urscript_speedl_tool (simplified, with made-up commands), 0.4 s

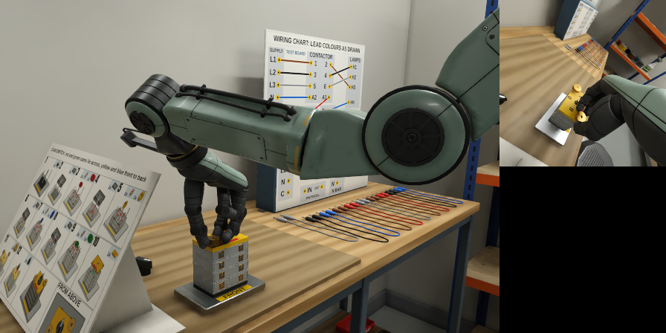R -60 256 686, 0 100 0, 68 0 73, 22, tips 19 35 148, 31 76 149, 7 77 149, -14 52 68. Base. Camera 399, 0 19 98, 100 -2 0

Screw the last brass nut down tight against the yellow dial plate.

speedl(in_tool([0.000, 0.001, 0.000, 0.01, -0.01, -1.51]), a=5)
rq_move(202)
set_thumb([0.000, -0.003, 0.000])
set_index([0.000, 0.002, 0.000])
set_middle([0.000, 0.002, 0.000])
set_ring([0.000, -0.004, 0.013])
set_base([0.000, 0.000, 0.000])
